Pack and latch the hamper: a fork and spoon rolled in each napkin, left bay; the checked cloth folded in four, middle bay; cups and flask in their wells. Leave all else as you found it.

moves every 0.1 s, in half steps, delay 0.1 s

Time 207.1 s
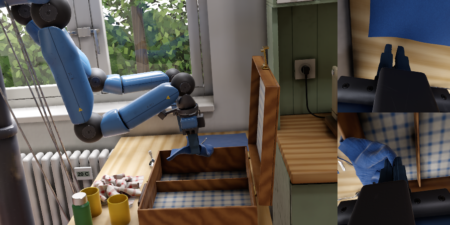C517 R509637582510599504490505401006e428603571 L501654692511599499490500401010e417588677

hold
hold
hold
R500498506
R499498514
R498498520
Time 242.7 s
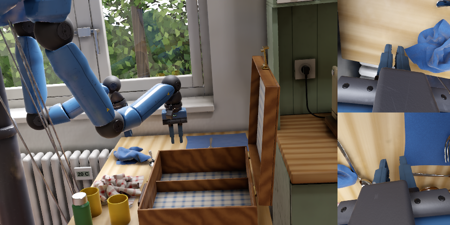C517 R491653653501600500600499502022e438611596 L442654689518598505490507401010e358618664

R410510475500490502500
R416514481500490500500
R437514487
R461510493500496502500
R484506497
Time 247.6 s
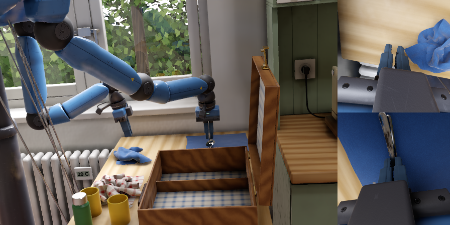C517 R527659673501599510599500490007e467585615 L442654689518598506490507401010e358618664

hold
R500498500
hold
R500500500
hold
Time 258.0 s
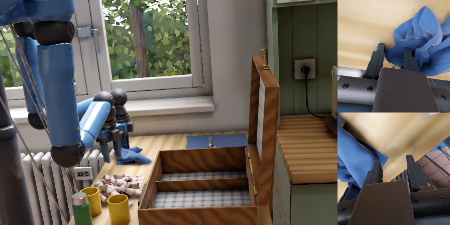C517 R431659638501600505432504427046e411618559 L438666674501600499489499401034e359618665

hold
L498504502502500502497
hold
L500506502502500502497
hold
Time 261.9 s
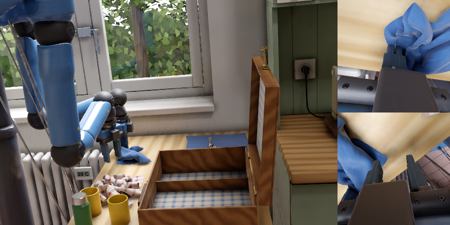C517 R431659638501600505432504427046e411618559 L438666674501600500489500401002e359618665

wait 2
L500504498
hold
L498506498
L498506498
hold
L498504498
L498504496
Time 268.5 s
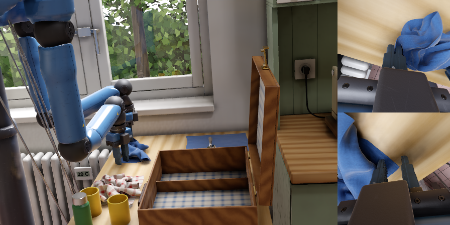C517 R438667646500600500432500427029e414618570 L443659684500600500510500401002e368618666

R500506498500500500497
hold
R498506496498500502497
hold
R500506496498500502497
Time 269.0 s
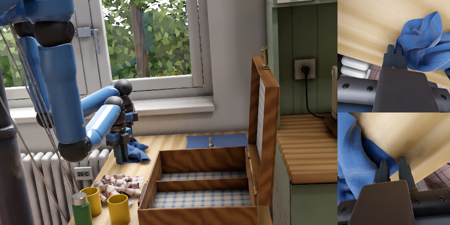C517 R438667646500600501432501427020e414618570 L443659684500600500510500401002e368618666

hold
R498508496498500500497
hold
R498506496498500500497
hold
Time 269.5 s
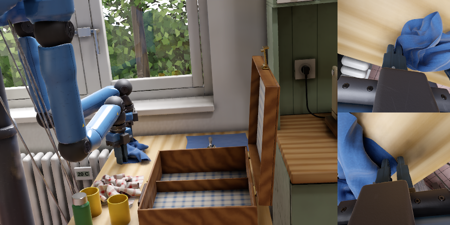C517 R438667646500600501432501427015e414618570 L443659684500600500510500401002e368618666

R500508498498500502497
hold
R498508496498500500497
R498506496
hold
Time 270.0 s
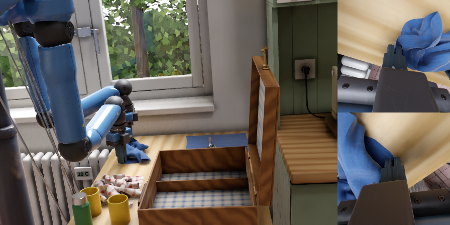C517 R438667646500600500432501427003e414618571 L443659684500600500510500401002e368618666

R500508498500500502497
R498508496
R498506496
R498506494
hold
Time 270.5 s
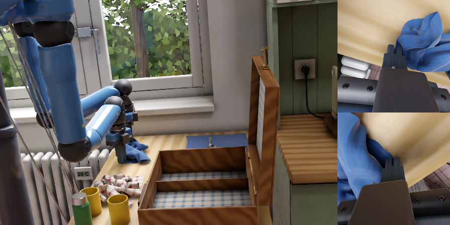C517 R438667646500600501432501427001e414618570 L443659684500600500510500401002e368618666

R496508494498500500508
hold
R496508494
R496506494
hold
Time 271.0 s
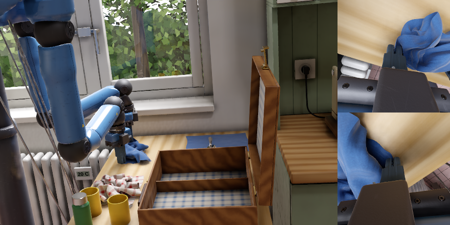C517 R437667646501600501432501427002e414618570 L443659684500600500510500401002e368618666

R498508494
R498508494
R495506492
hold
R496508494
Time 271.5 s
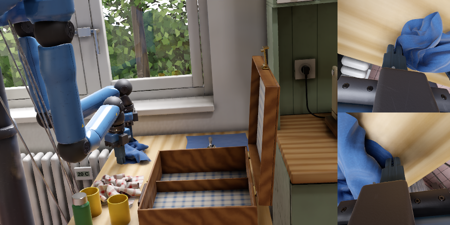C517 R437667645500600501432501427002e414618569 L443659684500600500510500401002e368618666

hold
R496506494
hold
R496506494
R496508494
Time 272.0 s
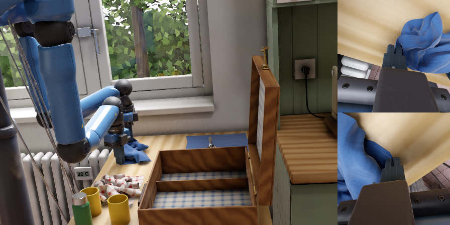C517 R436667644500600501432501427002e413618568 L443659684500600500510500401002e368618666

hold
R496508494
hold
R496508494
hold
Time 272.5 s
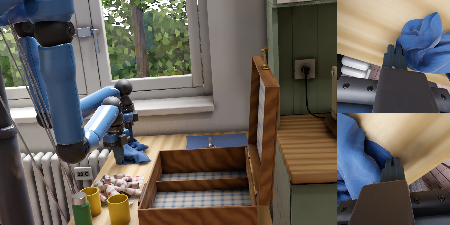C517 R436667644501600501432501427002e413618568 L443659684500600500510500401002e368618666

R495508492
hold
R496506494
R496508494
hold
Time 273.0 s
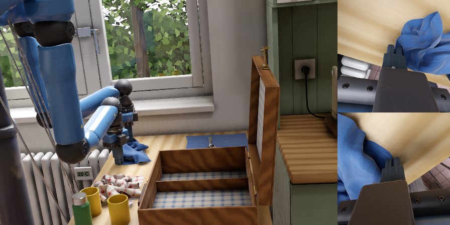C517 R435667643501600501432501427002e413618567 L443659684500600500510500401002e368618666

R498508494
R498506494
hold
R498508496
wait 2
R498508496498500502490
hold
R498504496
R498502496
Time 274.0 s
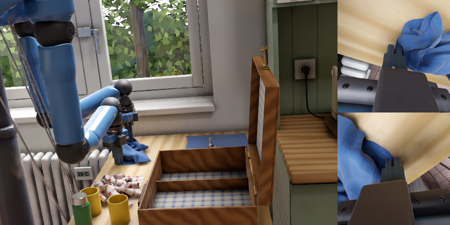C517 R435667643500600500432500427002e413618567 L443659684500600500510500401002e368618666

R500500498
R500496498
hold
hold
hold
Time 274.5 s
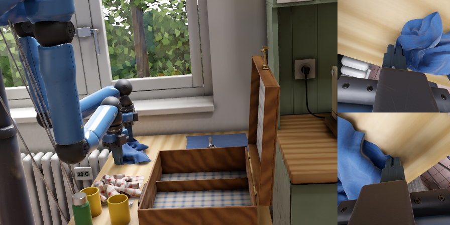C517 R435666643500600500432500427001e413618567 L443659684500600500510500401002e368618666

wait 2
R500496500 L500494500
R500482500e500482500 L500482500e502482500
R500464500e500464500 L500466500e502464500
R498454500e500456500 L500456500e502456500
R498454500e500458500 L500452500e502458500
R500458500e500458500 L500456500e502458500
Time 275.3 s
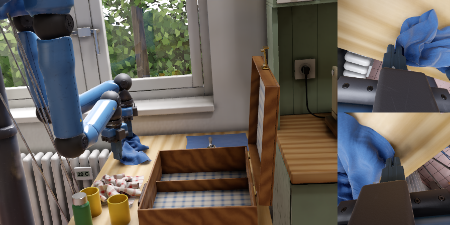C517 R435659643500600500432500427001e413612567 L443652684500600500510500401002e368612666

R500468500e500460498 L498468500e498460500
R500484500e500476498 L498486500e498476500
hold
hold
hold
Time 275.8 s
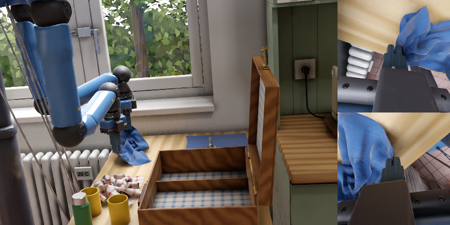C517 R435652643500600500432500427001e413604567 L443645684500600500510500401002e368604666

hold
hold
R508488499502502500500 L506490501500494496500
R516474499506502498500 L512480505501490492500
R524460498510504495500 L521468508503486488500
R532448499512506495500 L527460510503482486500
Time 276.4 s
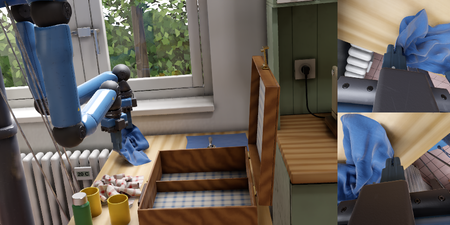C517 R436650643500600502431502428001e413604566 L445643685503600500514500401002e368604666

R536444499512504495500 L531458511503482484500
R538444499511504493500 L531458511503482484500
R540444499511502493500 L533456509501482484500
R540446499511500493500 L535454507501484484500
R542448498511500491500 L537456507501486486500
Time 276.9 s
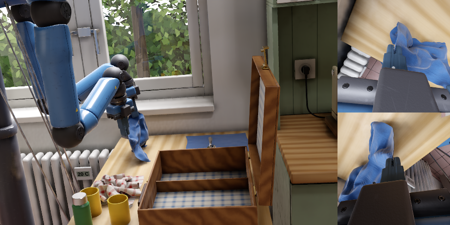C517 R446635642506599513429513431001e412604566 L453632688517598504530499405002e371604667

R544448498513500489500 L539456507501488486500
R544448498513500489500 L543454504501488486500
R546450498511498487500 L545454504499488486500
R548450498511498487500 L545456504499490486500
R548450500513498485500 L545456504499490486500
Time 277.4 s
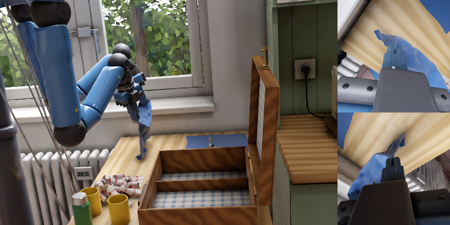C517 R458621642515596525431528433001e413604568 L464619689530595507541494409002e379603669

R546448498513498485500 L547452504499488486500
R544448498513498485500 L546450502499488486500
R544448498513498483500 L544450502499490486500
R542448497511496483500 L540450503497490486500
R532460497509496487500 L532460503497492488500
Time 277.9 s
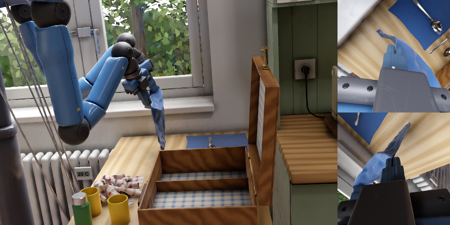C517 R471606641527589536438545436001e416604572 L477606690541591510549487414002e390601671

R520474498505498492500 L520474502499494492500
R510486499 L510486499
R502496500502500498500 L502494500
hold
hold
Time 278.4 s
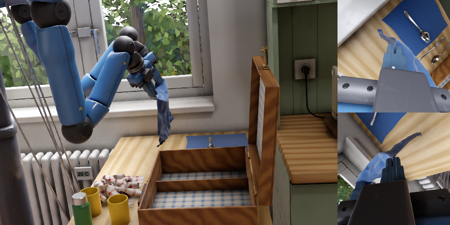C517 R476600641533585541443552437001e417604573 L482600691546588511552483416002e395599672

hold
hold
hold
hold
hold
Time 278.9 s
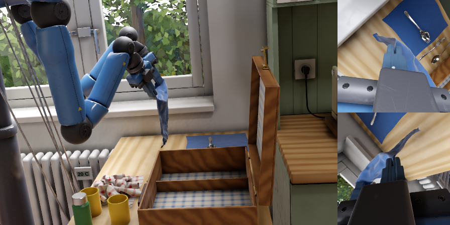C517 R476600641533585541443553437001e417604573 L482600691546588511552483416002e395599672

hold
hold
hold
hold
hold
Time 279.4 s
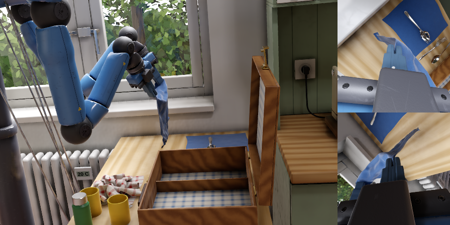C517 R476600641533585541443553437001e417604573 L482600691546588511552483416002e395599672

hold
hold
hold
hold
hold
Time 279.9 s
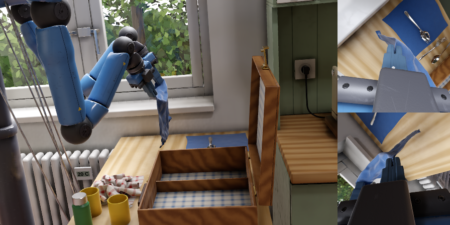C517 R476600641533585541443553437001e417604573 L482600691546588511552483416002e395599672

hold
hold
hold
hold
hold
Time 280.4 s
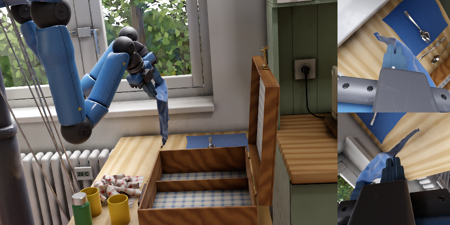C517 R476600641533585541443553437001e417604573 L482600691546588511552483416002e395599672

hold
R502498500 L502500500
R512500499498500500500 L510502499498500502500
R522502498496502500500 L522506496499500506500
R534504497494502500500 L534514495497502510500
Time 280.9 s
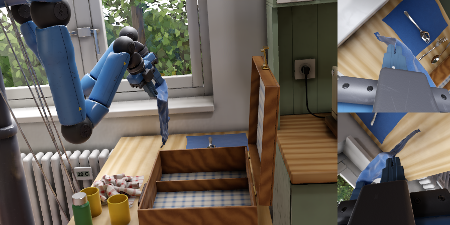C517 R477600640533585541443552437001e418604574 L482600691545589510552483416002e396599672

R542506497492502501500 L540520495495502512500
R536512497490504503500 L534530495495500516500
R524518498490506503500 L524540496496500518500
R506528500492504505500 L508548499496500520500
R490536501495504508500 L496550500496500520500
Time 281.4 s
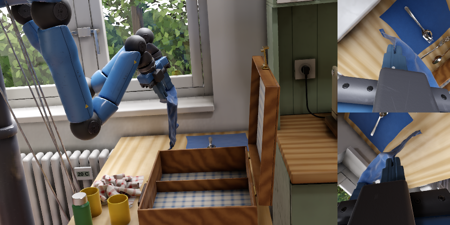C517 R486603640532589533440546435001e424603579 L491607689532594506554487417002e406595673

R480542502495504510500 L492552501496500518500
R478546502493504511500 L492552501495500516500
R476548502493504511500 L488550501497498516500
R472548502491504513500 L484546501497498516500
R466544503491502513500 L476540502497498514500
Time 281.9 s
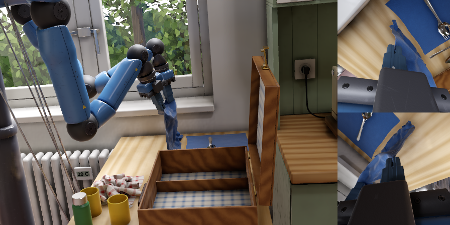C517 R482615640525593526433536435001e421604577 L489622690515599503556494417002e408593674

R464542503491502513500 L468536503497498512500
R462540503491502513500 L462534503497498512500
R460538503491502513500 L458532503497498510500
R460538503491502511500 L458530503499498508500
R460538505491502511500 L460532503499498506500
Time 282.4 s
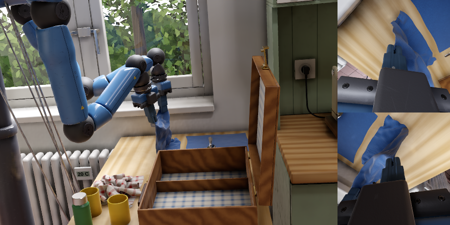C517 R472627641514598517428522434001e418604575 L481632691503600500558498418002e404595674

R462538505491502509500 L462532503500498504500
R462538503491502509500 L462534503500498502500
R462538503491504509500 L464534505
R460536503491504507500 L464534505500498500500
R460536503493502507500 L462534503500496500500
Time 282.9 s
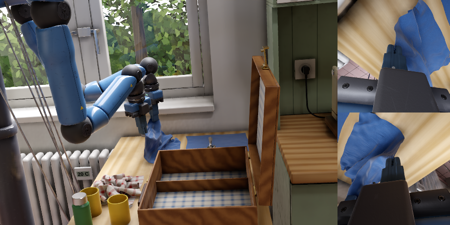C517 R461638643506600508425510434001e417604574 L470641692500600500559500419002e394599673

R462536503493502507500 L462534503
R462536503492502505500 L462532503500498500500
R462536505494502504500 L462532503
R462536503 L460532503500498500500
R460536503500502502500 L462530503
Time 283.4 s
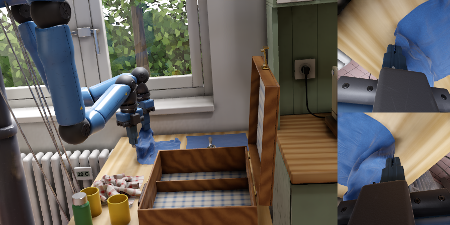C517 R451648644501600501424501435001e415604573 L460651693500600500561500421002e384602671

R460534503502502502500 L462528503500498500500
R460534503504502500500 L462528503
R460534503506502500500 L462528505502498500500
R460534505506502500500 L464528505
R460532505 L462526503500498502500
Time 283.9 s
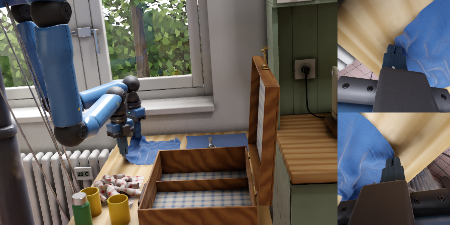C517 R440658645501600503423502437001e413604568 L450659694500600500562500422002e374604668

R460530503498500502500 L462524503
R468522503494500502500 L470518502
R478512504494500500500 L482512501
R488504501496500500500 L492506501
hold
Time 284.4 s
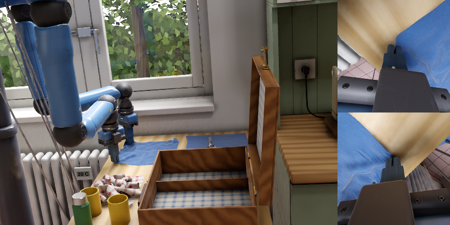C517 R431665646501600501422501437001e413604567 L441665695500600500563500422002e367604666

L498498500
R502500500
L500500500
hold
R498502498 L498502504500500498500
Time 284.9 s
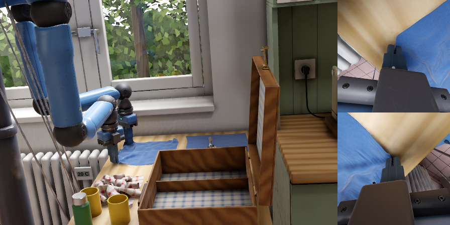C517 R430665646500600500422500437001e413604568 L441665695499600500563500422002e366604666

R496504496 L495504506
R494506495 L495504506
R494504495498502502500 L495504506
L496502504
R500500500
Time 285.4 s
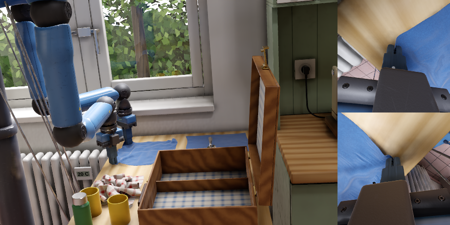C517 R429666645500600500422499438001e413604567 L440666696500600500563500422002e366604666

hold
hold
R498500498502498500524 L496500504500500500538
R496500496 L495500506
R494500495 L493500507500498500500
R496500496 L493498507
